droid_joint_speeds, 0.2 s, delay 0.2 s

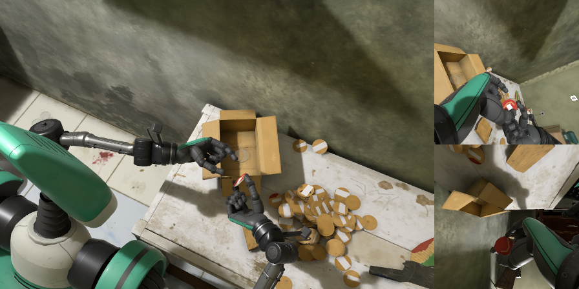R joints 14 36 43 126 111 -83 159, 512 -299 806, 70 65 28, -11 48 -87, 29, tips 15 16 125, 15 76 126, 6 44 71, -9 40 63, -21 39 57. L joints 92 16 -71 110 26 -35 139, 530 -248 838, -17 -99 -2, -96 16 22, 27, tips 15 -18 124, 15 -76 125, 7 -43 74, -10 -40 66, -21 -39 59. Torso joints 15. Camera 75 -478 1868, 42 24 -88, 45 -89 -2

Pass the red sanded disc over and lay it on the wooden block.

[-0.01, 0.09, 0.04, -0.09, -0.15, -0.20, -0.68, 0.73, 0.000, 0.000, 0.000, 0.000, 0.000, 0.000, 0.000, 0.000, 0.000, 0.000, 0.000, 0.000, 0.000, 0.000, 0.000, 0.61, 0.38, -0.26, 0.11, 0.91, -0.05, -0.77, 0.71, 0.000, 0.000, 0.000, 0.000, 0.000, 0.000, 0.000, 0.000, 0.000, 0.000, 0.000, 0.000, 0.000, 0.000, 0.000, 0.000]
